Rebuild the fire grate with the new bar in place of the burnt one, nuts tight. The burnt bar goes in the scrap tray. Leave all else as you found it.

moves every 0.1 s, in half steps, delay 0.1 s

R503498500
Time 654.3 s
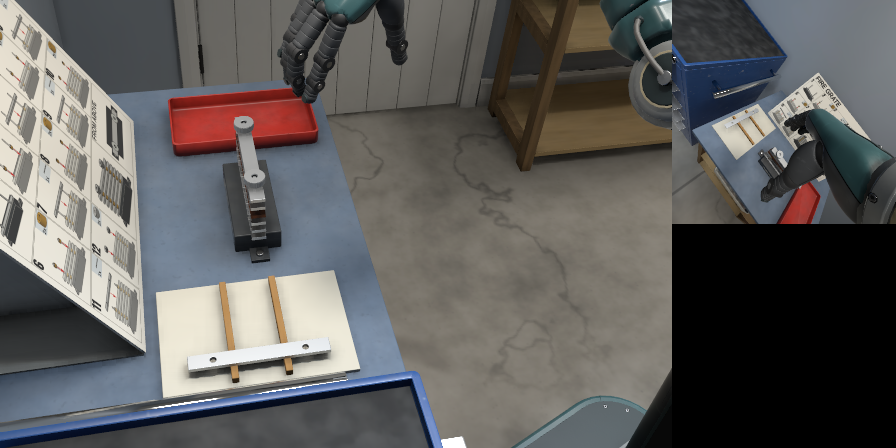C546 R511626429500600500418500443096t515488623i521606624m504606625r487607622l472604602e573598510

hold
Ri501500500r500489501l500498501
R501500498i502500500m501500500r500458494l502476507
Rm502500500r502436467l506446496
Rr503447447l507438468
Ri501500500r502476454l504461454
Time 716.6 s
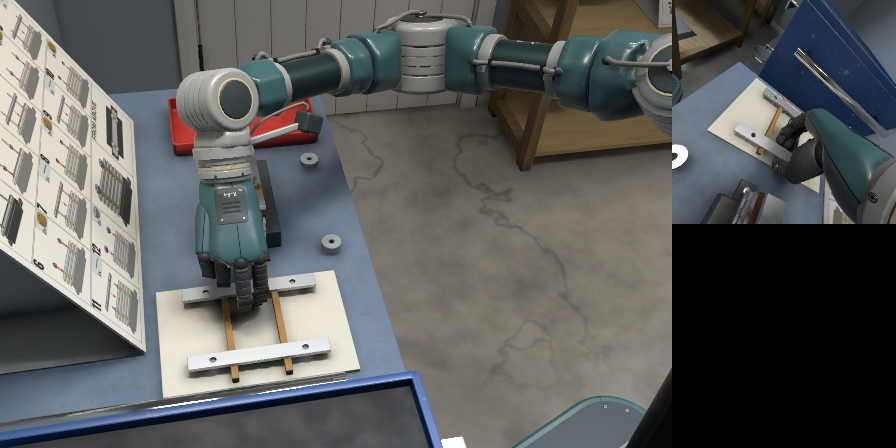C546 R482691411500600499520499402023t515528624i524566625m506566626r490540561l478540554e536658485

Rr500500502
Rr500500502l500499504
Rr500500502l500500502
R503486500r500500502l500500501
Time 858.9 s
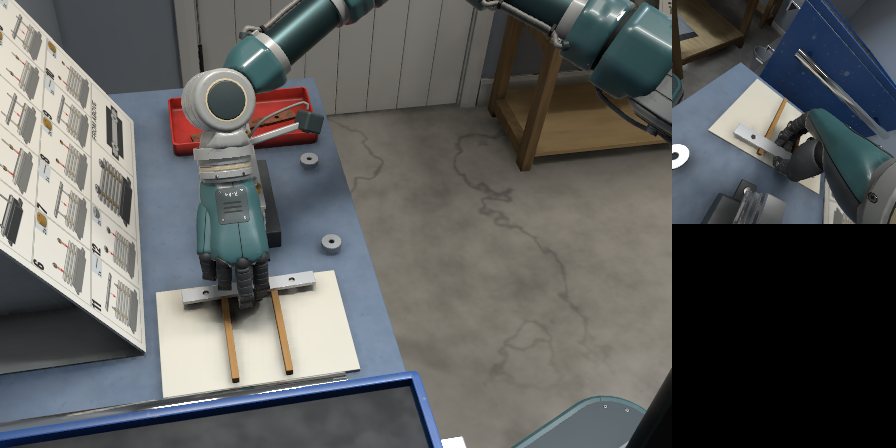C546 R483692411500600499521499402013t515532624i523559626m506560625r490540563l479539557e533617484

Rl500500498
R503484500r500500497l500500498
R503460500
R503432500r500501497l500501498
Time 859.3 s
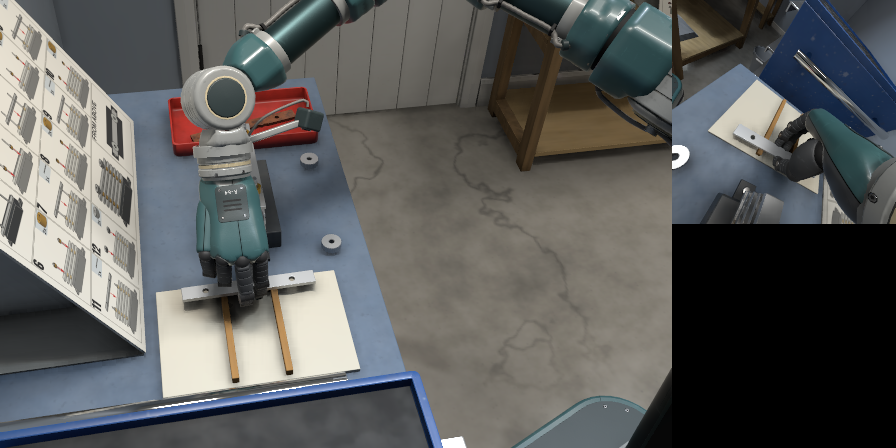C546 R483688411501600499521499402013t515532624i524559626m507560625r490540560l479540554e534616485

R503410500
R502402504500506500500
R501400516502514501500r500501498l500501498
R502420534502530501500
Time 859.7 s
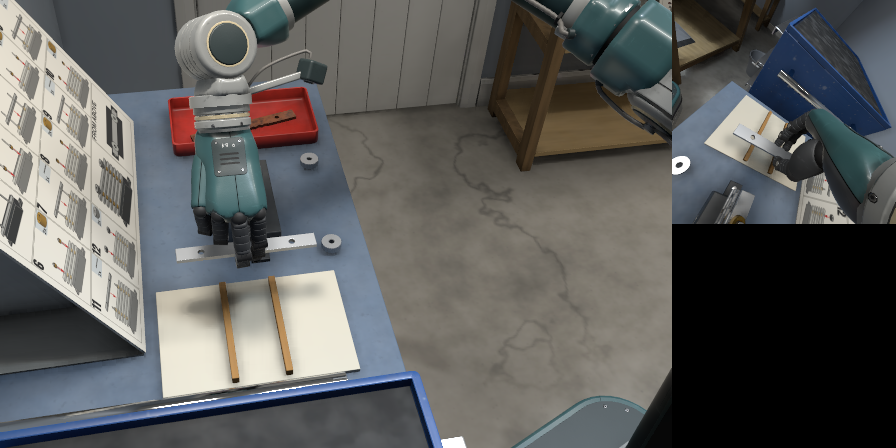C546 R483669412500600499516499401013t515532624i524559626m507560625r490541558l479541552e538612488

R501450548500548500500
R501478556500560500500r499501499
R499492552500564500500
R501498546500566500500
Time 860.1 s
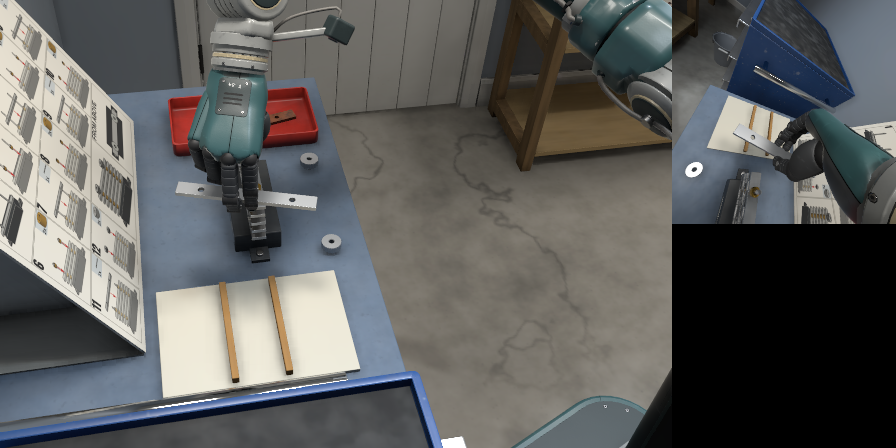C546 R482663423499600499477499403013t515532624i524559626m507560625r490542556l478542551e547619501

R501500541501566498500
R503500540501566498500
R500500540500566500500
R500498543500566500500
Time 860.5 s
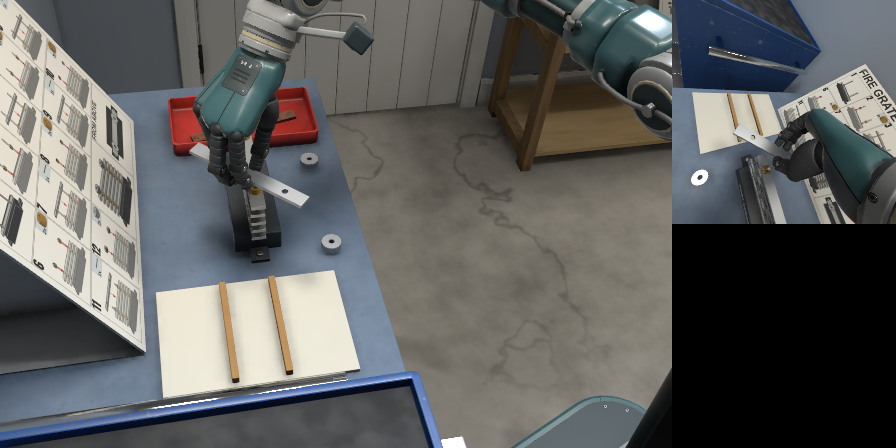C546 R481663432499600498435498424013t515532624i524559626m507560625r490542556l478542551e552638507

R501498546503566500500
R501498551503566500500
R501502556503564500500
R501510551501554498500
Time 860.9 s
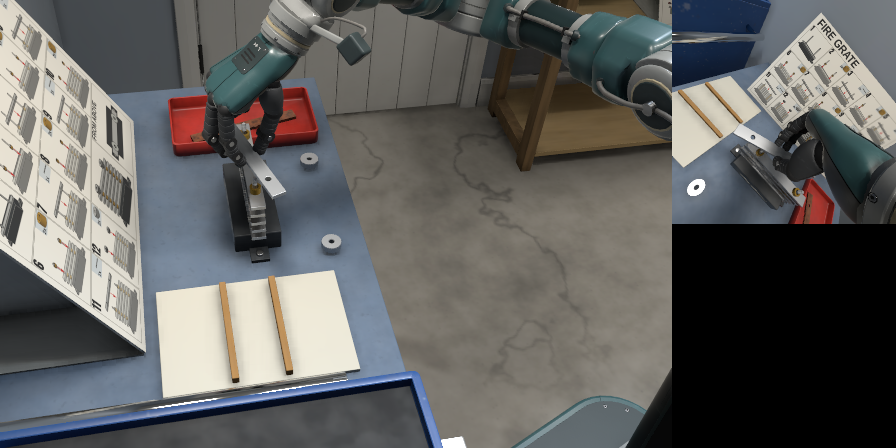C546 R480663442498600499407498462013t515532624i524559626m507560625r490542556l478542551e554651507

R501518538501536498500
R503518522503518500500
R503508510503506500500
hold
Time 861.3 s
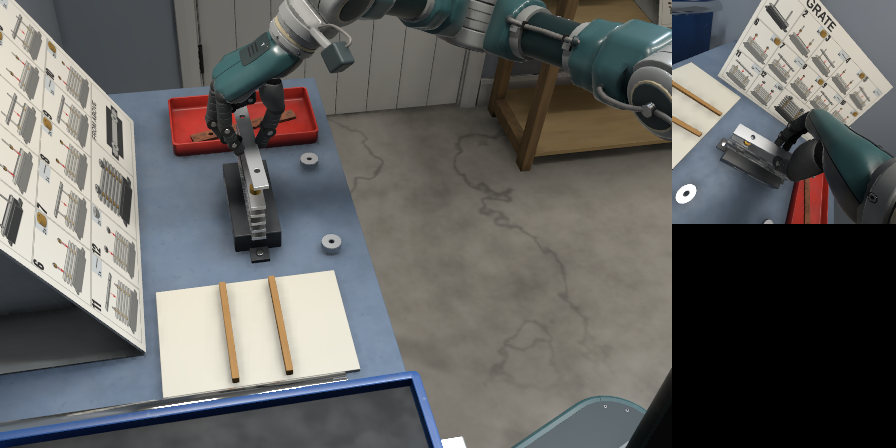C546 R480666448499600499402499479013t515532624i524559626m507560625r490542556l478542551e556655507

R503498500
hold
R503500500500504500500
R500502500497508500500
R500504500496506499500
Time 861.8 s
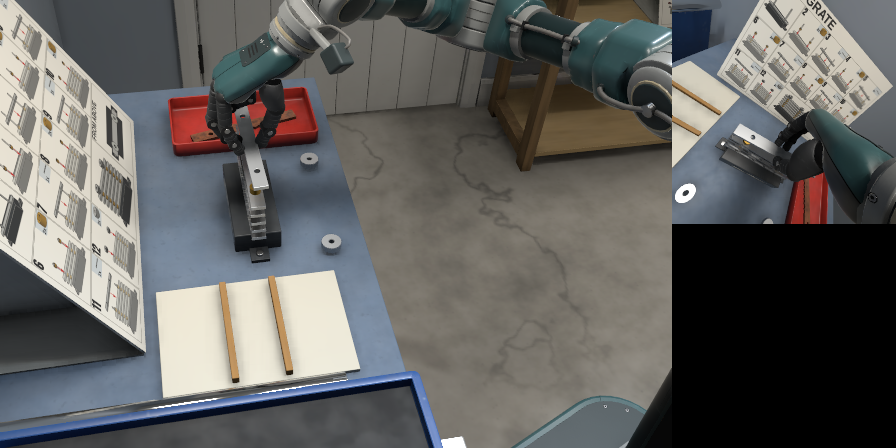C546 R480666448499600499402499480013t515532624i524559626m507560625r490542556l478542551e556655507

R503508500
R503510500
R503510500
R503510500
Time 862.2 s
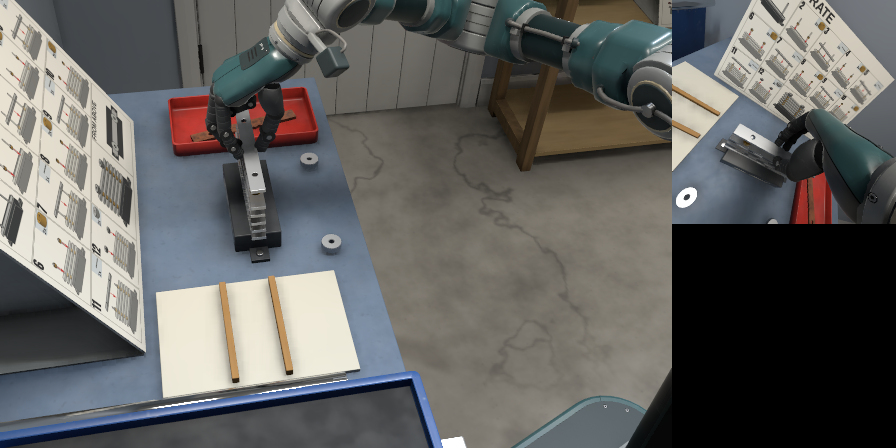C546 R480668448499600497402499482013t515532624i524559626m507560625r490542556l478542551e557657507

R504510498
R501506498
R500502500
R502500501
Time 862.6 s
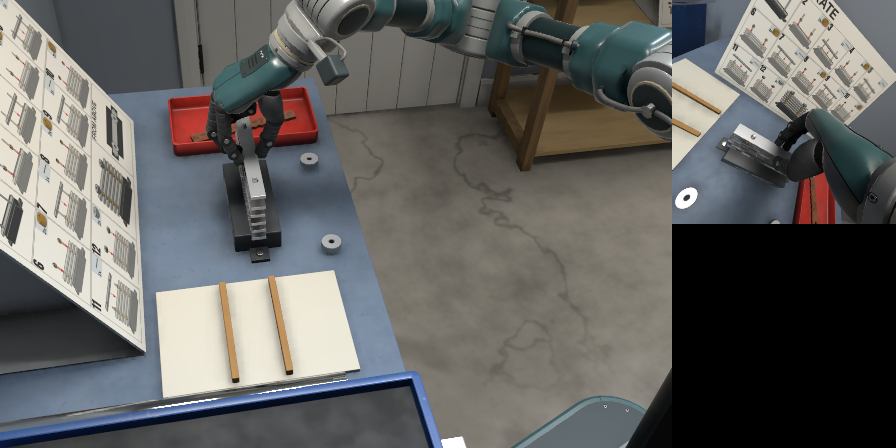C546 R480670448500600497402499482013t515532624i524559626m507560625r490542556l478542551e557658507

R506500502
R506500499
R505498496
R502498497
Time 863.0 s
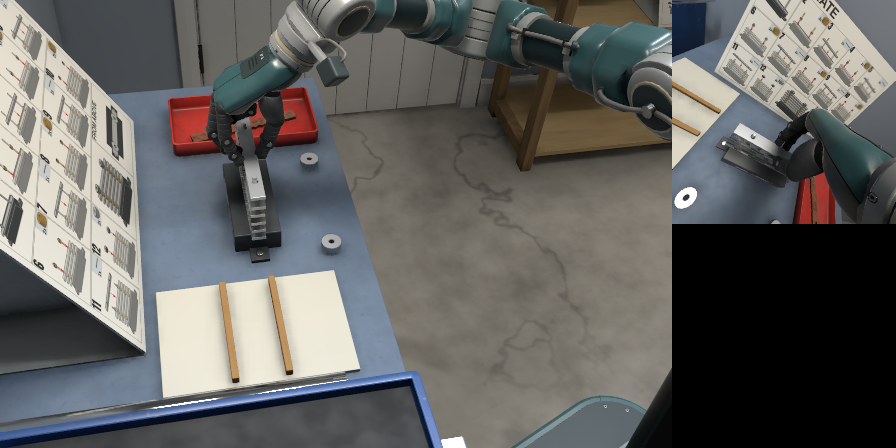C546 R480671448500600497402499482013t515532624i524559626m507560625r490542556l478542551e557658507

R501498498
hold
R503500500t502514496i499492497m499493497r500501500
Rt501505499i500497499m500497499
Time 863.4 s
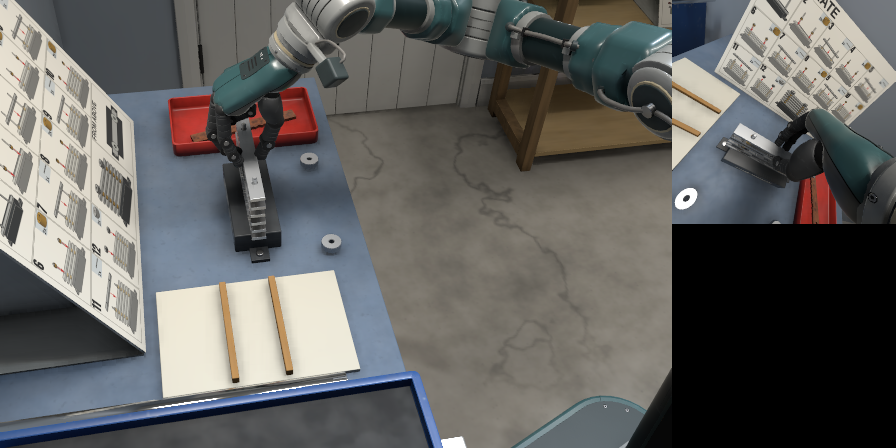C546 R480671448500600497402499482013t515532624i524559626m506560625r490542556l478542551e557658507

R503500500t500499500i500501500m500501500r500499500
Rt500499500r500499500
Rt500499500i499502500m500502500
Rt500498500i500502500m500503500
